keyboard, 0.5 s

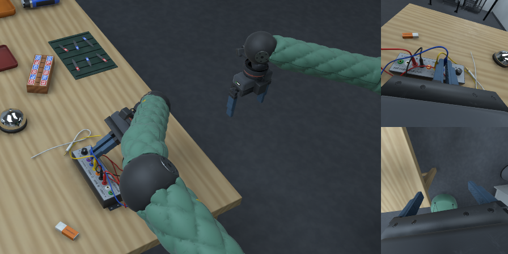R 293 1053 1172, 0 100 0, 79 0 61, 110. L -125 1135 1009, -73 48 -48, -55 0 83, 7. Camera 1214, 9 70 71, 99 -12 0

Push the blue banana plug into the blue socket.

L> f10 x7
